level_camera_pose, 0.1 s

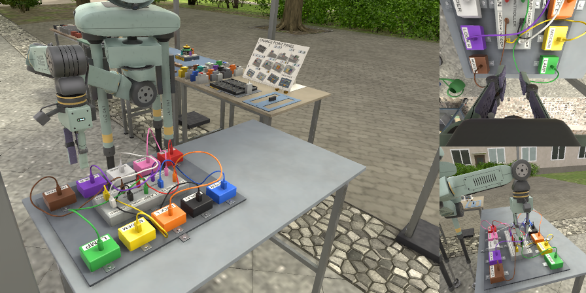R -341 420 716, -3 100 -3, 67 0 -74, 27. Base. Camera 628, 2 46 89, 100 -3 0
R415605429497600497567500426027 B500500500

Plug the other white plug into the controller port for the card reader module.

R407607434496600496567500426067
